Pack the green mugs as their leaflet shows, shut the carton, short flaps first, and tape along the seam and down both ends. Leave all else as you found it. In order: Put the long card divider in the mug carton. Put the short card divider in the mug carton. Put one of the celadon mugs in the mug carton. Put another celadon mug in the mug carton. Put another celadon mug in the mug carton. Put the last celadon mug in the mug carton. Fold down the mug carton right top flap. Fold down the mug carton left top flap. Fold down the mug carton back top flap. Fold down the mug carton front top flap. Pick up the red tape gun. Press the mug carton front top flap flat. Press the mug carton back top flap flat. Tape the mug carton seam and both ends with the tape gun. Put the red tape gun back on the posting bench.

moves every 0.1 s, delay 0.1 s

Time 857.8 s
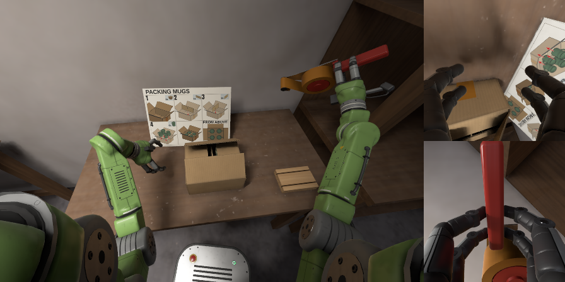C552 R612568386511467594576564514015t518486645i518517646m482517646r482486645e564605264 L440652349527589538477468592087t518551647i518449647m482449647r482551646e446634262 E505552

R495501483483500473500e503506495 Le500499501
R495504484483500475500i500457472m500457471
R497506486485501480500
R497504489489501486500
R497502493493500492500
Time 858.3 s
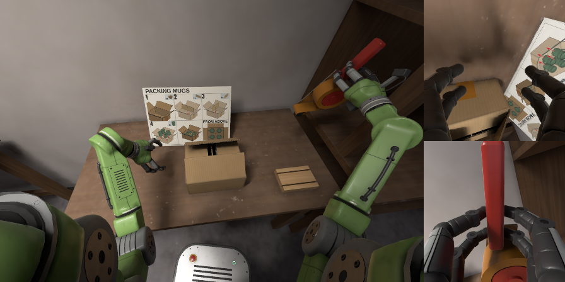C552 R610570378502494600597525500015t518486645i518517646m482517646r482486645e565606261 L440652349527589537477468592087t518551647i518449647m482449647r482551646e446633262 E505552

R498500497497500496500
R499498499
hold
hold
hold
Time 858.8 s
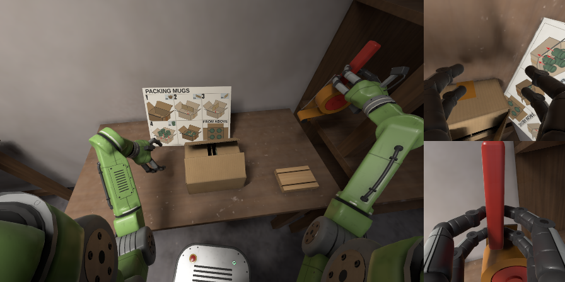C552 R609571377502500600598517498015t518486645i518517646m482517646r482486646e565606261 L440652349527589538477468592087t518551647i518449647m482449647r482551646e446633262 E505552

B499501500
B494505501
B486512503
B477520505
B468527507
B460534508
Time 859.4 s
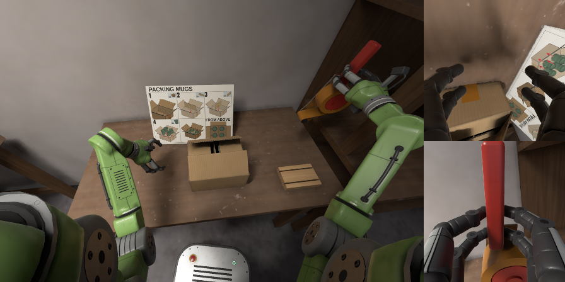C552 R609572376502501600598518498015t518486645i518517646m482517646r482486646e563606259 L439652348527589537477468592087t518551647i518449647m482449647r482551646e444633260 E505552

B455539509
B451542510
B450543511
B450543511
B452541510
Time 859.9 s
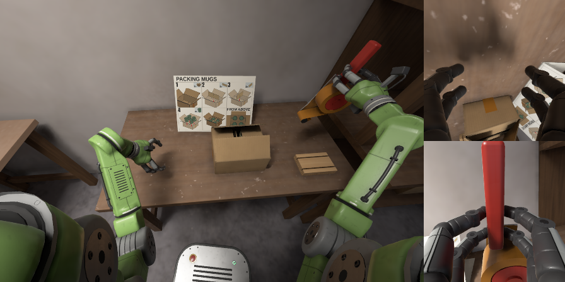C552 R609571377502500600598517498015t518486645i518517646m482517646r482486646e565606261 L440652348527589538477468592087t518551647i518449647m482449647r482551646e446633262 E505552

B455538509
B461534508
B468528507
B477520505
B486512503
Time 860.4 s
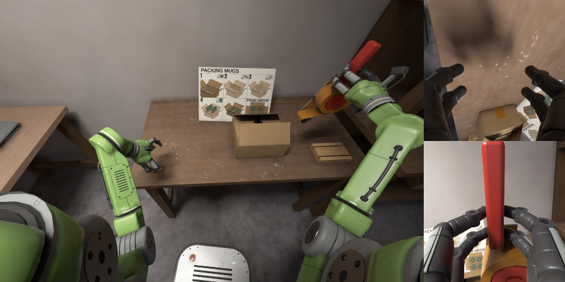C552 R610571377502500600598517498015t518486645i518517646m482517646r482486646e566606262 L440652349527588538477468592087t518551647i518449647m482449647r482551646e447633263 E505552

hold
hold
hold
hold
hold
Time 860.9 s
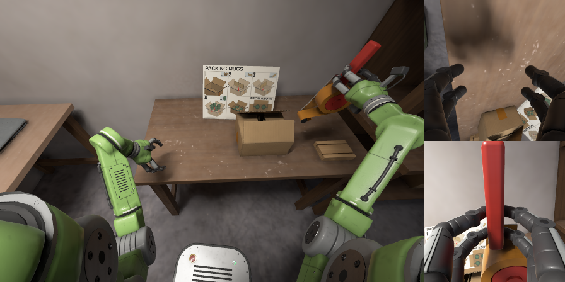C552 R609572377502500600598518498015t518486645i518517646m482517646r482486646e564606260 L440652349527589537477468592087t518551647i518449647m482449647r482551646e445633262 E505552

hold
hold
hold
hold
R510506504500500503500t501527485i499457472m499457470r499539476e507505507 L511496506499501500500
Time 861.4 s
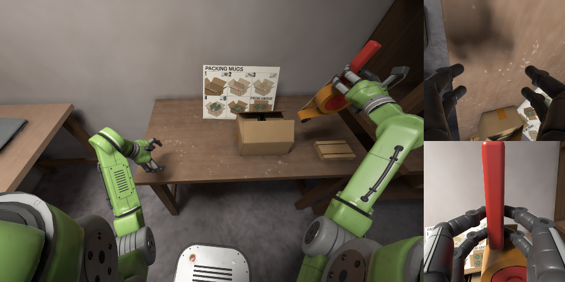C552 R609571377502500600598517498015t518486645i518517646m482517646r482486646e565606261 L440652349527589538477468592087t518551647i518449647m482449647r482551646e446633262 E505552

R520513508500499507500 L522491512498501500500
R530521514500499512500 L535487520497502500500
R537525518500499514500 L544483525497503499500
R541530520499499515500 L551482528497503499500
R542530519499500515500 L553481530496503499500
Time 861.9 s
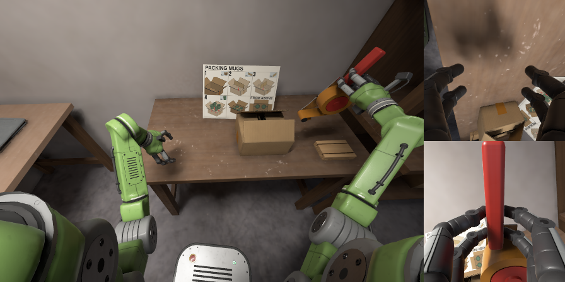C552 R621579383500501600595532499015t519486645i518517646m482517646r482486646e572607267 L453646357528590533480472594087t518551647i518449647m482449647r482551646e447630271 E505552

R541529519499500516500 L554480531496504499500
R540529518500500516500 L553479530496504499500
R537531517500500516500 L553480530497503499500
R533535515499500516500 L553480530497503499500
R523537511499500514500 L553480530497503498500
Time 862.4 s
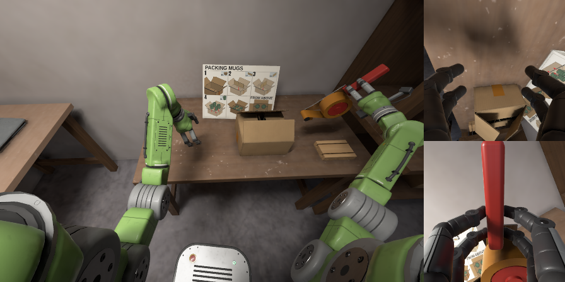C552 R642596393498501600582558501015t519486645i518516646m482517646r482486646e588604278 L482637373530592524486480597087t518551647i518449647m482449647r482551646e455619292 E505552

R514537507499500511500 L553481528497503498500
R505537503499500509500 L552483524497503499500
R500535500500501508500 L552486520496503499500
R497537499500501508500 L550490514496503499500
R496537499499500508500 L549494509496502499500
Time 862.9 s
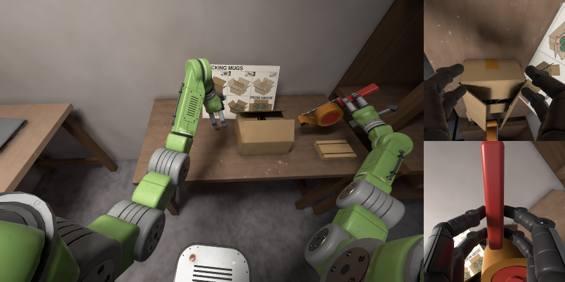C552 R650617397497502600569573500015t519485645i518516646m482517646r482486646e594605282 L511628386532594514491489599087t518551647i518449647m482449647r482551646e469603311 E505552

R495537498499500508500 L549497505495502498500
R495536498500500508500 L548499503495502498500
R495533498500500507500 L542503501496502499500
R496525498500500506500 L533509501497501499500
R497513498 L519517500
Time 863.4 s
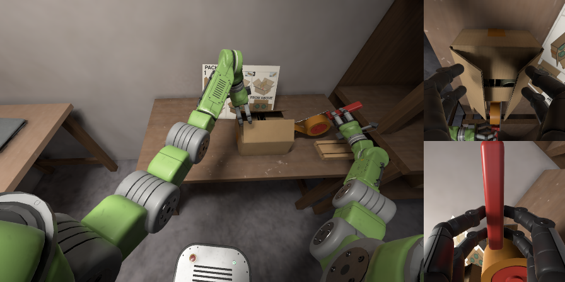C552 R648637397497502600558581500015t519485645i518516646m482517646r482486646e596610284 L537628389533594503496499600087t518551647i518449647m482449647r482551646e483587320 E505552

R497502498 L506523499
L499527498
R497497498499500501500 L497528498
L497528498
R499498499 L497527499i500501500
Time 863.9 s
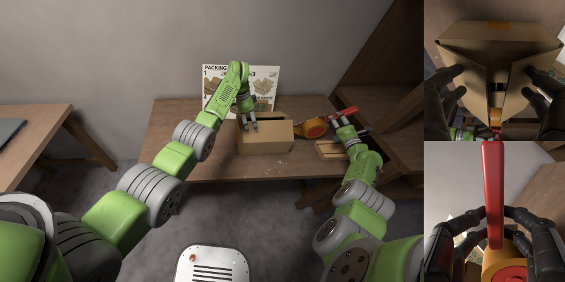C552 R648641397497502600556583500015t519485645i518516646m482517646r482486646e597611285 L543639390534594502496500600087t518551647i518448647m482449647r482551646e486588320 E505552

L497519499
L497511498
hold
hold
hold
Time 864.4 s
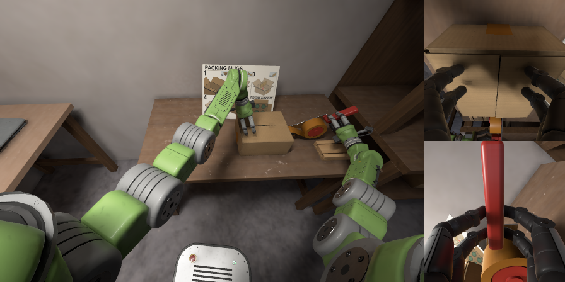C552 R648641398497503600556583499015t519485645i518516646m482517646r482486646e597610286 L543645390534594502496500600085t518550647i518449646m482449647r482551646e486590320 E505552

Lt501502500
R498498500
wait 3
R492498498 Li500499501
R486497497 Lt500502500
R485498497501501502500 Lt500503500
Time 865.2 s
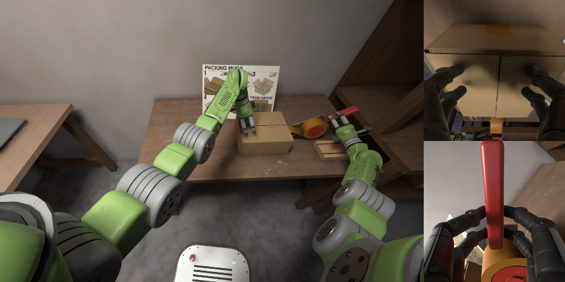C552 R647641398497503600556583499015t519485645i518516646m482517646r482486646e596611286 L543645390534594502496500600085t519550646i518449646m482449647r482551646e486590320 E505552

R489496498501500504500 L497506498
R494498498500500508500
R497496499500500510500
R497494499500500509500t500528485m500456469r500537477
R498488500500500506500
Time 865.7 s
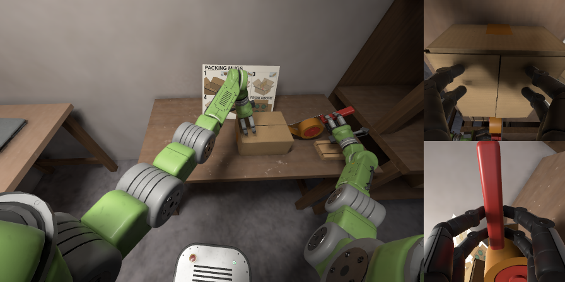C552 R643641397498502600549587499015t518485645i518516646m482518646r482487645e592614283 L543645390534594502496500600085t518551646i518450647m482449647r482551646e486590321 E505552

R498485500499500505500i500458473r500535478 Li500498501
R498484500500500505500
R497484499500499505500
R497482499
R494478499500500500500 Li500498500
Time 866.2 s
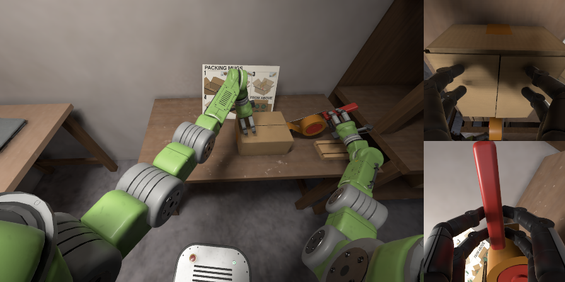C552 R643634397497502600544590499015t518484646i518515646m482519646r482488645e591612282 L542645390534594501496500600086t518551646i518449647m482449647r482551646e486590321 E505552

R489475499500500494500 Lt501502501
R483471499501500487500
R481467499501500482500
R477467499501500479500
R474467499502500478500
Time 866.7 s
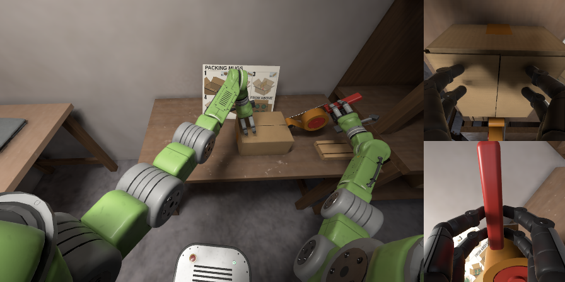C552 R638621397498503600560580499015t518485646i518516646m482518645r482487646e585612279 L543645390534594502496500600086t519552647i518449647m482449647r482551646e486590320 E505552

R471470498502499478500
R469472498501499478500 Lt500501499
R467475498501500477500
R465477499501500477500
R462480498501499477500r500539477 Li500497501
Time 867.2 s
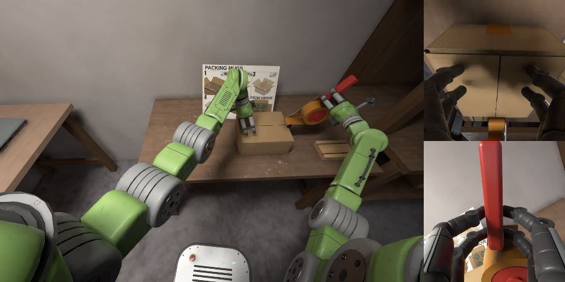C552 R623606396499502600587549500015t518485646i518516646m482517645r482486646e575614274 L543645390534594501496500600087t519552647i518449646m482449647r482551646e486590321 E505552

R461483498501499477500
R460487498502500477500 Lt500499500
R458489498502500477500m500458471r500540475
R458493498501499477500 Li500496500
R458497498501499476500
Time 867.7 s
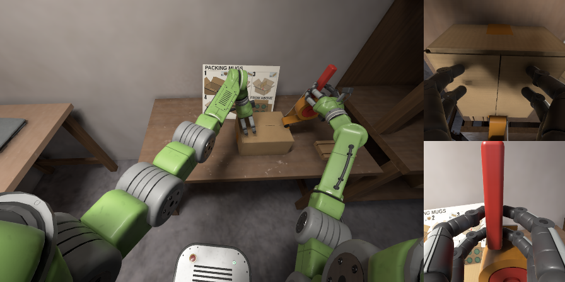C552 R603598396499500600600509500015t519485646i518516646m482515645r482485646e565616269 L543645390534594501496500600086t519552646i518450647m482449647r482551646e486589321 E505552

R458502498501500476500
R458507498500500476500
R458512498500500477500 Li500495500
R459516498500499478500
R462517499500499482500 Li500494500
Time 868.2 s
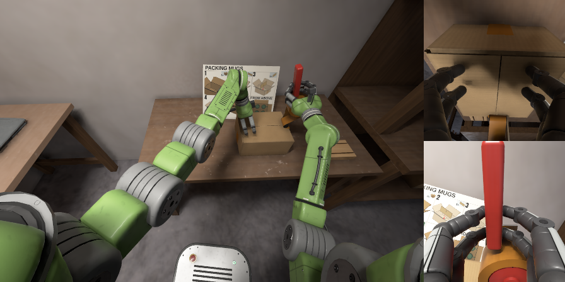C552 R582597395500498600594467500015t519485646i518516646m482515645r482484646e556620263 L543645390534594501496500600085t519551646i518450647m482449647r482551646e487589321 E505552

R468516499499500488500
R481512499499500494500
R493507499i500460474m500458471
hold
Li500494500
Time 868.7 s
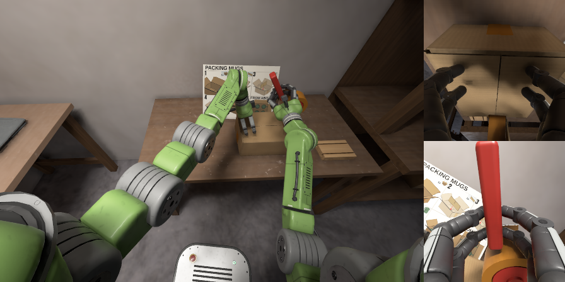C552 R569601395499498600585447500015t518484646i518515646m482516645r482485646e553622259 L543645390534594501496500600086t519551646i518449646m482449647r482551646e487589321 E505552

R498505500 L497503499
R488506499499500501500 L489492498
R477507499499500500500 L480477498
R472506498500500500500e494493494 L468463500504499501500i500501500e493504499
R472506498500500500500 L458458500507499504500i500504500
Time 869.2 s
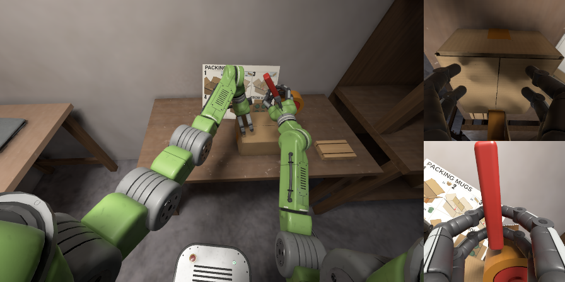C552 R562603394499499600583445500015t518484646i518515646m482517645r482486646e551622257 L538639390534594502496499600091t519551646i518444646m482449647r482551646e484592320 E505552

R472506498r500538476 L449455500510498505500
R473506498499500501500 L445456501511497506500i500503500
R473505498 L443453503511497507500
R473505499500499501500 L443453503511497508500
R473506499e496507501 L449448502512497509500
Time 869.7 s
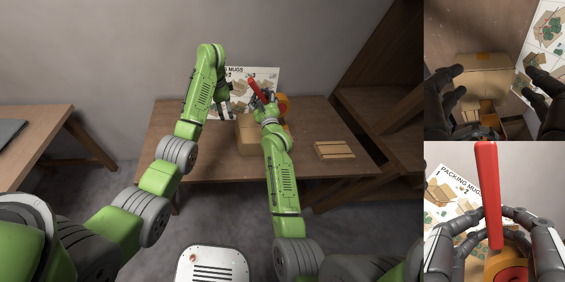C552 R548605394499499600581442500015t518484646i518515646m482517645r482486646e549619255 L511617392525594522492479598087t519551646i518448646m482449647r482551646e474597315 E505552

R473506498500500501500e496510503 L458442501514496509500
R474506498499500501500 L474437500518497510500
R473506499499500501500 L489434499522497511500e509479488
R473506498500500501500t501530483r500538477e497507504 L506436497523497512500e520482486
R472507498500500500500 L520441497522498512500
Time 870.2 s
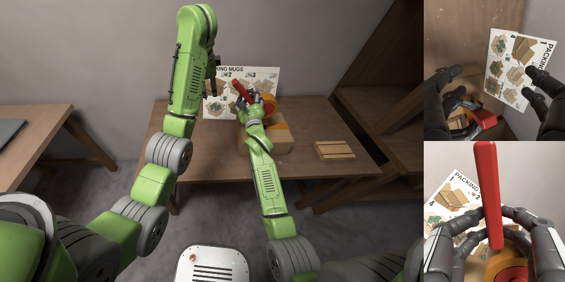C552 R534606393499498600579439500015t518484646i518515646m482517645r482486646e547622256 L496585393508585552492448585087t519551646i518448646m482449647r482551646e472588311 E505552

R472508499499500500500 L534455496514498509500
R472507499499500500500 L545471496505499505500
R472507499500500500500 L551488496497500502500
R471508499500500500500 L553501495492500500500
R471508499500500500500 L554509494490500499500
